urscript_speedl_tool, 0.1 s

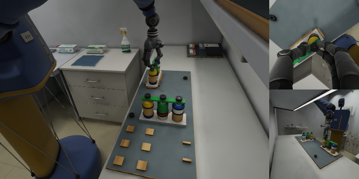R 80 436 913, -1 100 -1, -83 -1 -55, 18, tips 0 -23 176, 15 18 178, -15 18 178. Camera 600, -5 56 83, 100 8 0

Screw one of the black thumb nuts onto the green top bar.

speedl(in_tool([0.007, 0.002, -0.003, 0.01, 0.00, 1.93]), a=5)
rq_move(250)
set_thumb([0.000, 0.000, 0.000])
set_index([0.000, 0.000, 0.000])
set_middle([0.000, 0.000, 0.000])
